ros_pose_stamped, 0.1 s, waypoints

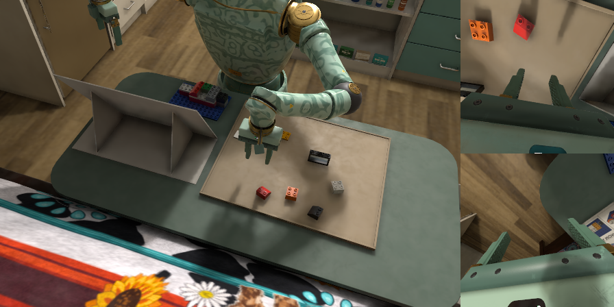R 455 -332 183, 0 0 -100, 35 94 0, 110. L 598 315 79, -1 0 -100, 17 -99 0, 48. Base. Camera 1272 590 957, -56 -31 -77, -50 87 2
right_pose: {position: {x: 0.4552, y: -0.3321, z: 0.1829}, orientation: {x: 0.175, y: 0.985, z: 0.000, w: 0.002}}
right_gripper: {position: 0.1100}
left_pose: {position: {x: 0.5983, y: 0.3154, z: 0.0791}, orientation: {x: -0.996, y: -0.086, z: 0.005, w: 0.001}}
left_gripper: {position: 0.0476}
base: {forward: 0.0000, left: 0.0000, turn_left: 0.000}

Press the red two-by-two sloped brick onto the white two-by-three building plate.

right_pose: {position: {x: 0.4546, y: -0.3313, z: 0.1833}, orientation: {x: 0.169, y: 0.986, z: 0.003, w: 0.000}}
left_pose: {position: {x: 0.6421, y: 0.3534, z: 0.0725}, orientation: {x: -1.000, y: 0.026, z: -0.001, w: 0.004}}
base: {forward: 0.0001, left: -0.0004, turn_left: 0.000}
